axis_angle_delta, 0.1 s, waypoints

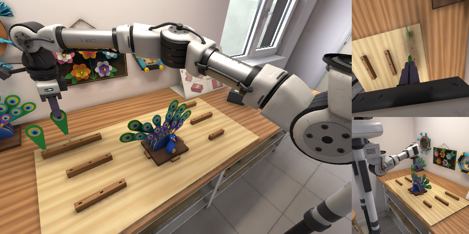R 800 396 193, 1 7 -100, 100 -1 1, 1. Base. Camera 235 367 527, 61 -52 -59, -60 -80 8

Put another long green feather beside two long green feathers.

position: -4.3 -7.0 1.0; rotation: -1.00 0.06 0.00 4.2; gripper: 0.0
base: 0.0 0.0 0.0
